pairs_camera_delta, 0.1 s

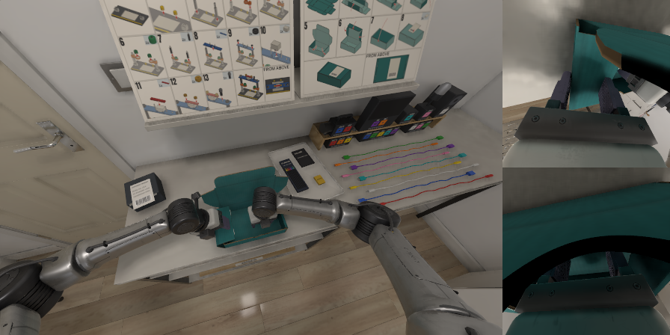R 40 207 659, 0 59 81, 97 -20 15, 59. L -111 209 594, 43 44 79, 87 -43 -23, 48. Base. Head -14 54. Camera 670, 0 -59 -81

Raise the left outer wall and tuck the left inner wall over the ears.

R: position x=+1 y=+7 z=+9 rotation rx=+0.1 ry=-0.1 rz=+0.0 grip=+1 | L: position x=+9 y=+0 z=+2 rotation rx=-1.9 ry=-7.5 rz=+5.8 | base forward=+0 left=+0 turn_left=+0.0
